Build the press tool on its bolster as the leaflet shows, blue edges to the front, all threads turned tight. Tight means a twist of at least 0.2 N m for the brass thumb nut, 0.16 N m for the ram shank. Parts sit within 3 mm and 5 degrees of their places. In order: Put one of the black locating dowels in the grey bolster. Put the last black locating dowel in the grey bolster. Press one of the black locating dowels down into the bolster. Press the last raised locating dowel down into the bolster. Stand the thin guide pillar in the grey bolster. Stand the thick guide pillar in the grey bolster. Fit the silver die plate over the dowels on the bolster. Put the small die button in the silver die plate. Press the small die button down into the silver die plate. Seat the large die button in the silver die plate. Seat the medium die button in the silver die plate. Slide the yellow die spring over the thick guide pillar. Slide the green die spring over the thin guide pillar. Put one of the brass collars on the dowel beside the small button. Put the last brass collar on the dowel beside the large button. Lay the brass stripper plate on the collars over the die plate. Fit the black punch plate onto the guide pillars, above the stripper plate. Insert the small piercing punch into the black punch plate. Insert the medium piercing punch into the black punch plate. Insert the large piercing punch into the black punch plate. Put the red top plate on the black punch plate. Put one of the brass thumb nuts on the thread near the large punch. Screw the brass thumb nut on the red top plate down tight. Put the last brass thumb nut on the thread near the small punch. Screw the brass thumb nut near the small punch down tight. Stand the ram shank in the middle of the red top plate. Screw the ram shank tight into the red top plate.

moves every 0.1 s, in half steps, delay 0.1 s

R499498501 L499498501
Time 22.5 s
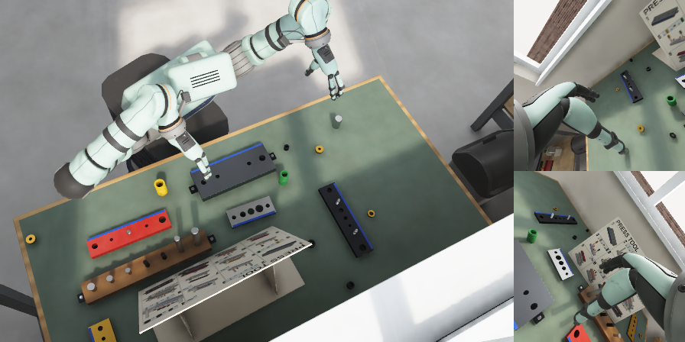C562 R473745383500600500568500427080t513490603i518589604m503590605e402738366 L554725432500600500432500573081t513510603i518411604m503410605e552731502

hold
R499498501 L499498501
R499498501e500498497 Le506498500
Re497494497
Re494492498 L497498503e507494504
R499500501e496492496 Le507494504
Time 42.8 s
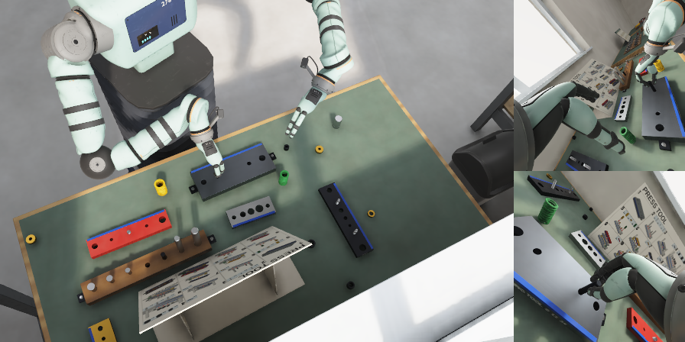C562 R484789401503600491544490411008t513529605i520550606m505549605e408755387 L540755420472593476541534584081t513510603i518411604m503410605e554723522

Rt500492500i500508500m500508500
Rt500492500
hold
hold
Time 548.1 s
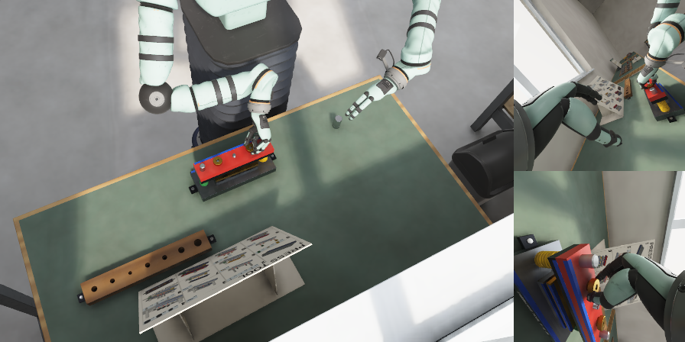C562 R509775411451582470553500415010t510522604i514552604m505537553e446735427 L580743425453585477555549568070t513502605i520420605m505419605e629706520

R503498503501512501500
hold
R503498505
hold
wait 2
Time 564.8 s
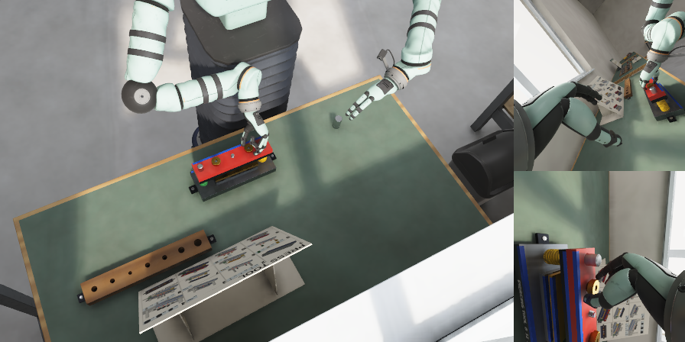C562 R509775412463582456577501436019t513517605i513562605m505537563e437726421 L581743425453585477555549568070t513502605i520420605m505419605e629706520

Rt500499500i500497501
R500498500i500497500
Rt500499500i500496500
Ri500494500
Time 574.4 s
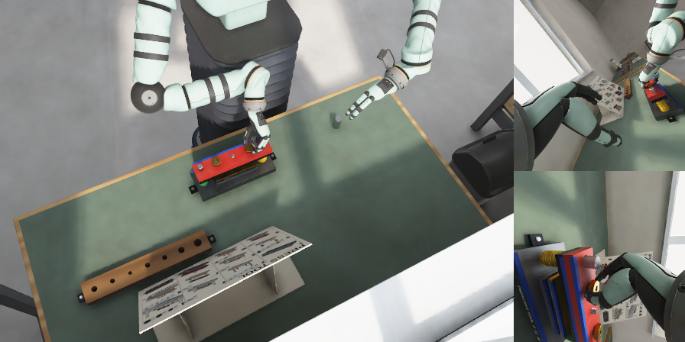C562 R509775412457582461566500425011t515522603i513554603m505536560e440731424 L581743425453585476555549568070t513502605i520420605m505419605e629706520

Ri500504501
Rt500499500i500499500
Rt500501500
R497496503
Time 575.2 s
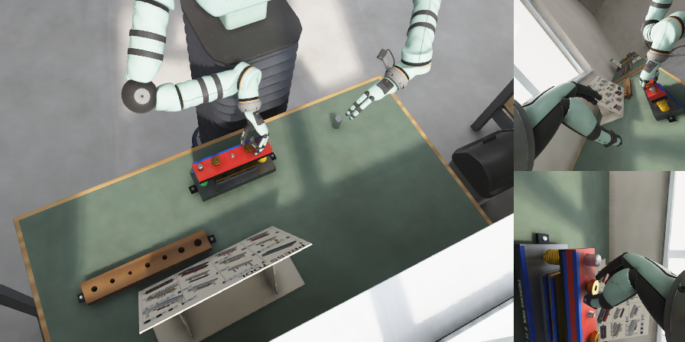C562 R509775412463582456577501436020t512516604i513562605m505536562e437726421 L581743425453585476555549568070t513502605i520420605m505419605e629706520

Rt500499500i500495500
Rt500499500i500495500
Ri500494500
Ri500494500
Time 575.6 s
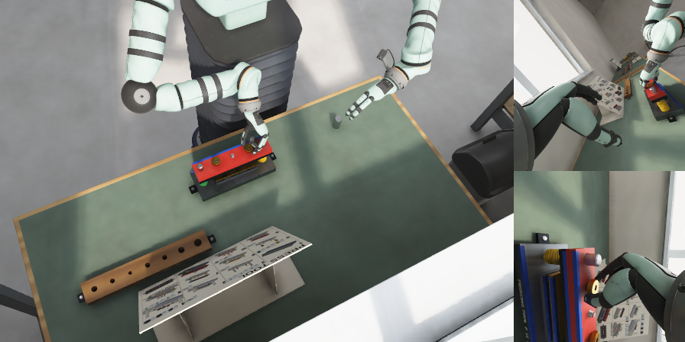C562 R509775412463582456577501436016t513517605i513556606m505536562e437726421 L580743425453585476555549568070t513502605i520420605m505419605e629706520

Rt501509499i501492498
Rt502524493i504479491m500500498
Rt504536485i507468482m500500497
Rt504539482i506466478
Rt504539482i506464478m500500497
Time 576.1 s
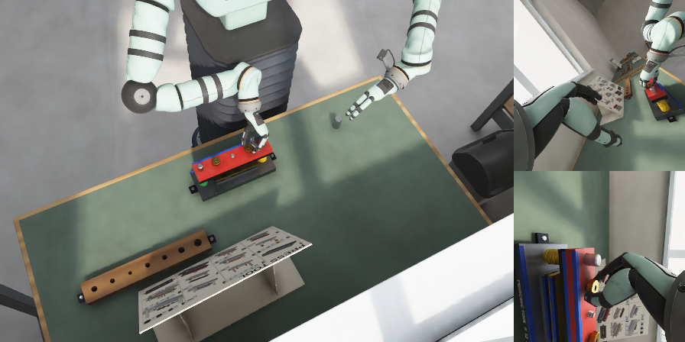C562 R509775412463582456577501436012t514520604i515552606m505537561e437726421 L581743425453585477555549568070t513502605i520420605m505419605e629706520

hold
Rm500500497
hold
hold
Rm500500497
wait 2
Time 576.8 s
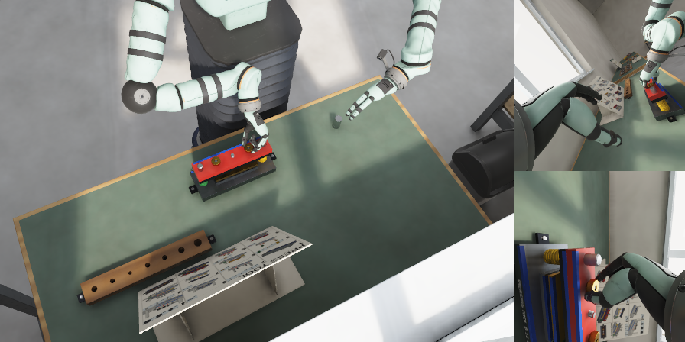C562 R509775412463582456577501436011t514520604i513552605m505537556e437726421 L580743425453585477555549568070t513502605i520420605m505419605e629706520

R499498501499512499500e512510505
R497500500499524499500m500501499
R500500500500528500500
R500500500500528500500
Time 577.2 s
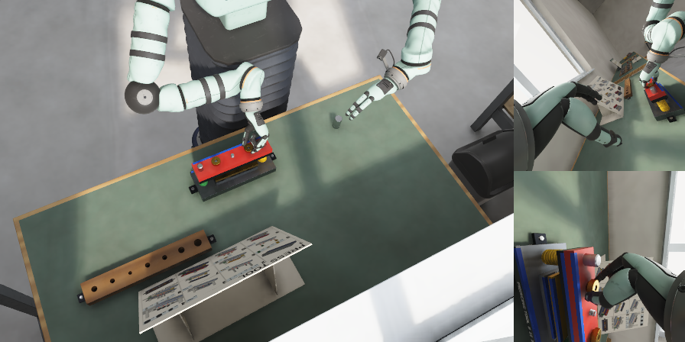C562 R509775412460582460571500430011t512520604i513552605m505537554e439729422 L581743425453585477555549568070t513502605i520420605m505419605e629706520

R497500500499518501500
hold
hold
hold
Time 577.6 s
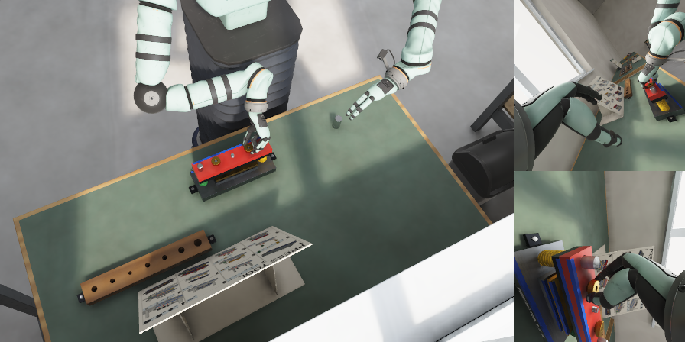C562 R509775412454582465561500421012t510520604i513552605m505538553e442734426 L581743425453585476555549568070t513502605i520420605m505419605e629706520

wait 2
R497498500500510500500
R496500499500518500500t509538481
R497500500500514500500
hold
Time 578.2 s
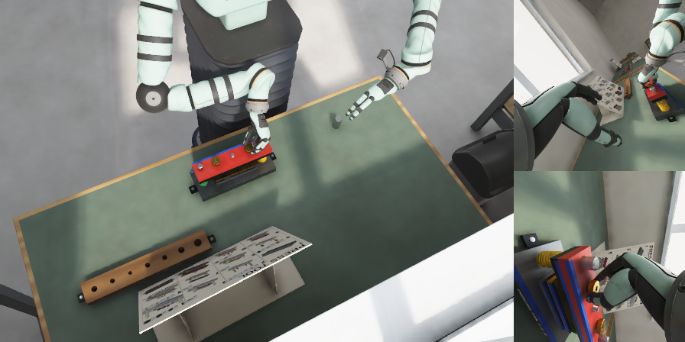C562 R509775411453582468556500417011t509520604i514552605m505538553e443737429 L581743425453585477555549568070t513502605i520420605m505419605e629706520

hold
hold
R496498502t511539481i507466479
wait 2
R496500502501512501500e510508509
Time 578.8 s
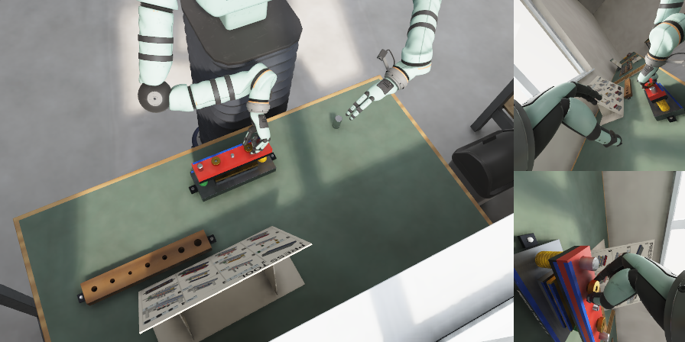C562 R509775411452582469554500416011t509520604i514551605m505538553e444738430 L581743425453585477555549568070t513502605i520420605m505419605e629706520

R497500500501520501500
R497500500500514500500t512539481
hold
hold
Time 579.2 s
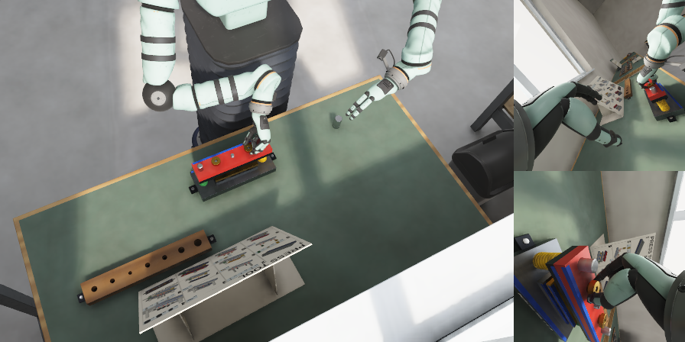C562 R509775411450582473547500412011t508520604i514551605m505538553e446740432 L581743425453585476555549568070t513502605i520420605m505419605e629706520

hold
Rt514540480i507467480
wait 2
R496500502501510501500
R496500502501516501500
R496500502500512500500
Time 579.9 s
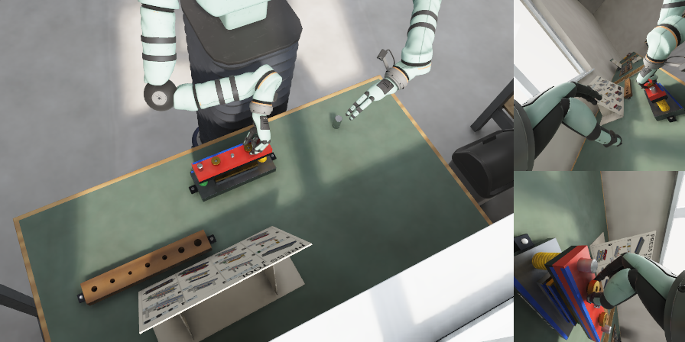C562 R509775411448582475544500410012t509520604i514551605m505538553e447741433 L581743425453585477555549568070t513502605i520420605m505419605e629706520

hold
Rt515540479i507467481
hold
R496500502501504501500
hold
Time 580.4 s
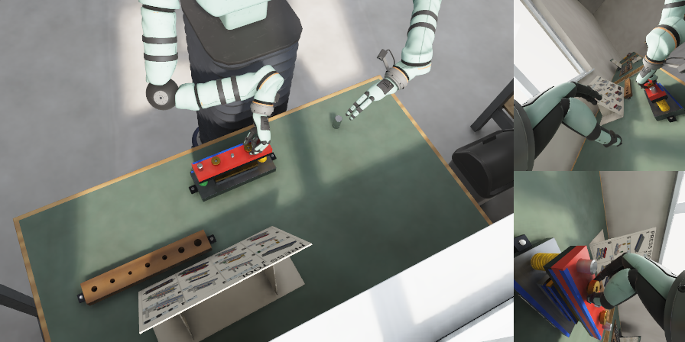C562 R509775411448582476541499409012t509520604i514551605m505538553e448743435 L581743425453585477555549568070t513502605i520420605m505419605e629706520

hold
Rt516540479i507468481
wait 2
R497500503500510500500
R497500500500518500500
Rt516541479i507468482
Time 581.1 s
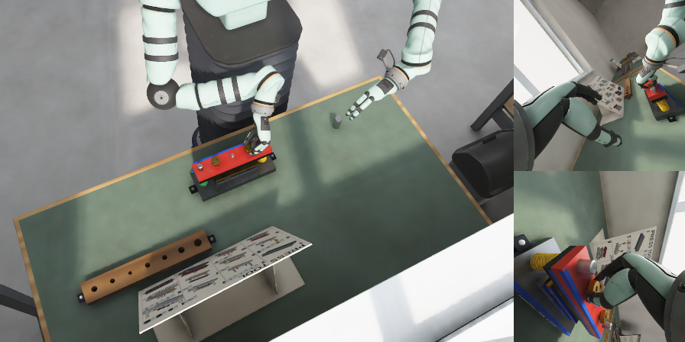C562 R509775411447582477539500408012t509520604i514551605m505538553e448744436 L581743425453585477555549568070t513502605i520420605m505419605e629706520

hold
R502500504t511538480
R507500504501502499500t501533483i507466479
hold
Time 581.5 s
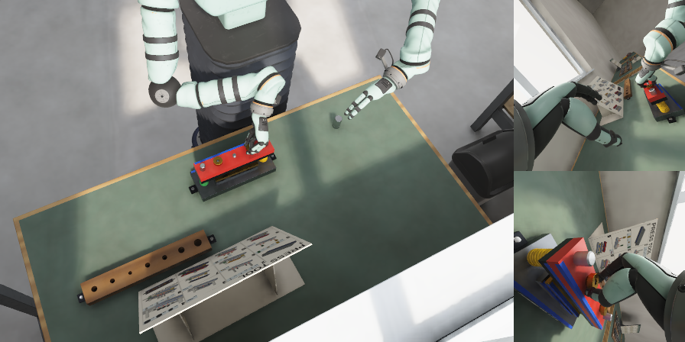C562 R507775411446582481534500406005t517526603i513550605m505538553e449746439 L579743425453585476555549568070t513502605i520420605m505419605e629706520

hold
Rt506529485i507468479
hold
Rt508516491i506474482
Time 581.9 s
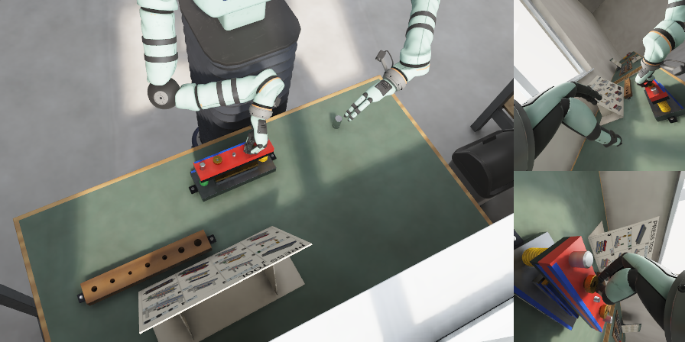C562 R506776410446582481533500406000t508542597i515540602m505538553e449746439 L579743424453585477555549568070t513502605i520420605m505419605e629706520

Rt508515492i506475483
Ri506474482
R508500512t508516491i506473481
R504500511t508512493i506476484m500500499
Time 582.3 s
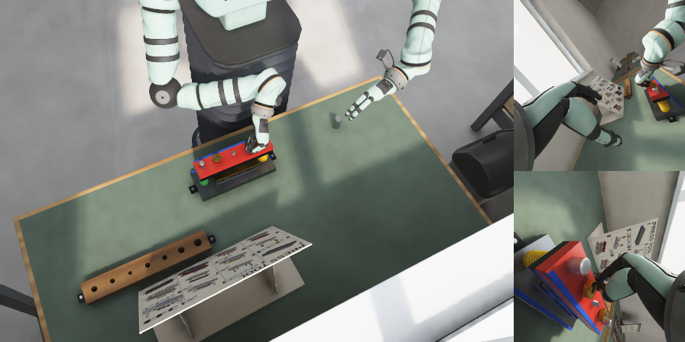C562 R507775410446582481533500406000t508545597i515539602m505538553e449746439 L580743425453585477555549568070t513502605i520420605m505419605e629706520

R491500510t507506498i504482490
R485500508t506500501i502489494
R489500509t506497502i501493497
Rt506497502i501494498
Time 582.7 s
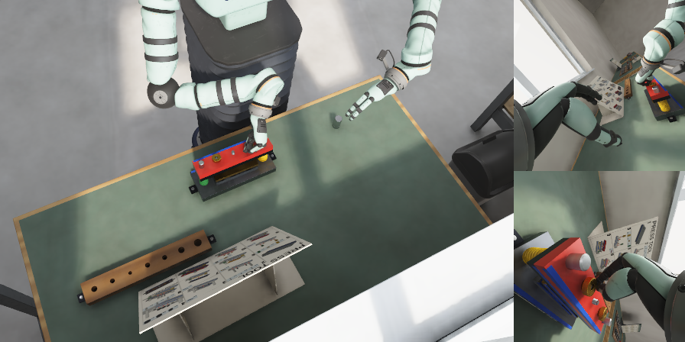C562 R506775410446582481533500406000t508544598i515537602m505538553e447746439 L580743425453585477555549568070t513502605i520420605m505419605e629706520

Rt506497502i501495498
Rt505490505i498506502m500499505
Rt505494505m500499510
Rt505496504i498506502
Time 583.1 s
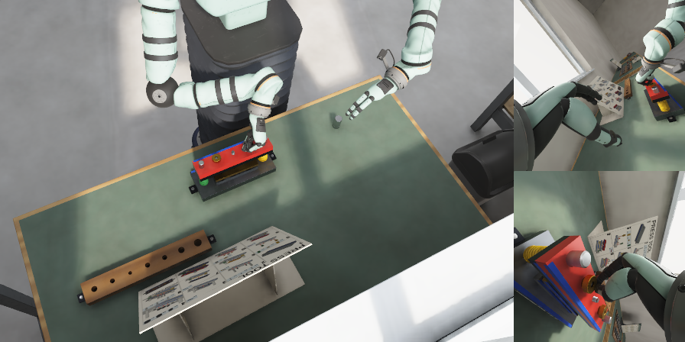C562 R505775411446582481533500406000t508540601i515539604m505537553e447746439 L581743425453585477555549568070t513502605i520420605m505419605e629706520

Rt506499503
Rt505500500i501495499
Rt504505498i502490497m500500498
R499496501t504504498
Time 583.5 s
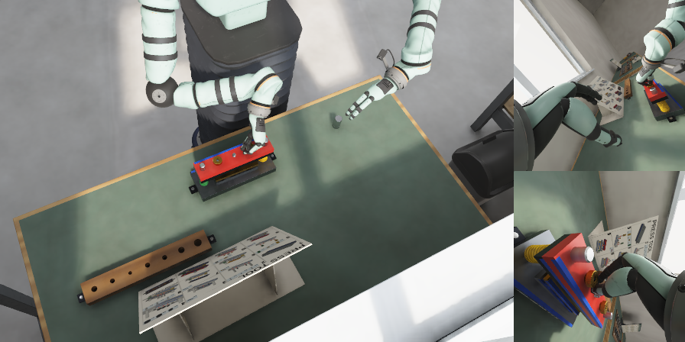C562 R505775411446582481533500406000t510536604i513547606m505537562e447746439 L580743425453585476555549568070t513502605i520420605m505419605e629706520

R500488503t503503499i501492497m500500497
R500482503m500500497
R500478503t502504499i501493498
R499482504m500500497
